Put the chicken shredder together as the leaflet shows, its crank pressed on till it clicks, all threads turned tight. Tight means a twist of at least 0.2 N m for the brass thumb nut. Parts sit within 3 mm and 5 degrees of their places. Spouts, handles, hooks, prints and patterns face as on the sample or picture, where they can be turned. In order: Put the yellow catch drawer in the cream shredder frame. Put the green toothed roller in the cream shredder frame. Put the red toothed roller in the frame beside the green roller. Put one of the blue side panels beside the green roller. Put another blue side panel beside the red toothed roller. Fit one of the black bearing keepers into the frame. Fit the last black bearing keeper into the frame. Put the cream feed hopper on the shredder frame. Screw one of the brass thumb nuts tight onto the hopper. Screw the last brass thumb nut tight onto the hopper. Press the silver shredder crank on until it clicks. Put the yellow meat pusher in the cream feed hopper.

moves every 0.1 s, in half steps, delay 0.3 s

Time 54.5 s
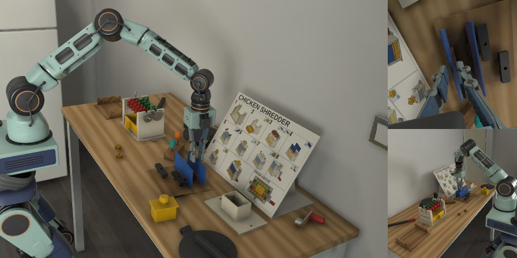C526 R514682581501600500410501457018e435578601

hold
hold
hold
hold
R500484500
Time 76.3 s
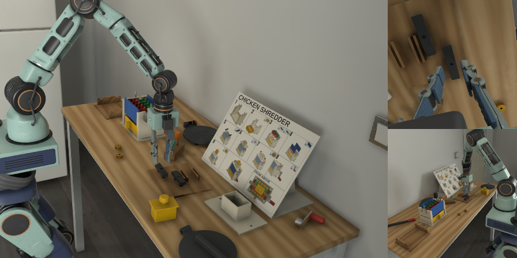C526 R483685579500600500410500457034e417560599

R501504498
R503512500
R503522500
R502532501
R500534500
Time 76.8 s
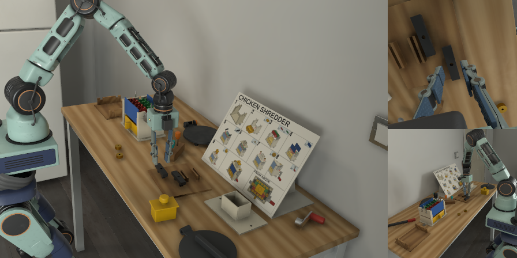C526 R483686579500600500410500457034e417561600

R500528500
R500518500
hold
hold
R500498500500500500466
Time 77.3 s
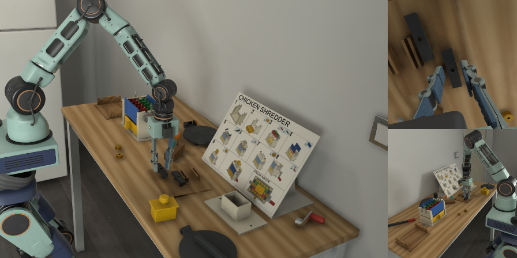C526 R483693579500600500410500457034e422564600

hold
R500500500
hold
hold
hold
